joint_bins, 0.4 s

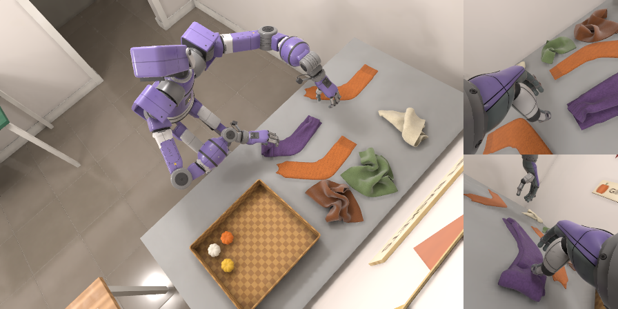R joints 78 40 -77 123 2 -55 64, 505 11 64, 40 23 -89, 76 45 46, 43, tips 15 18 124, 21 76 125, 4 75 126, -13 77 122. L joints 99 49 -59 81 62 -66 19, 656 278 136, 0 1 -100, -99 16 0, 47, tips 15 -16 124, 21 -78 125, 4 -78 125, -13 -78 122. Torso joints 386. Base. Camera 885 -509 1311, -37 27 -89, 84 52 -19

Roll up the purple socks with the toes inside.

123 131 127 135 120 122 133 103 128 131 128 128 126 128 128 127 127 128 125 128 128 128 128 129 128 128 128 126 128 128 128 128 128 128 128 128 128 128 128 128 128 128 128 128
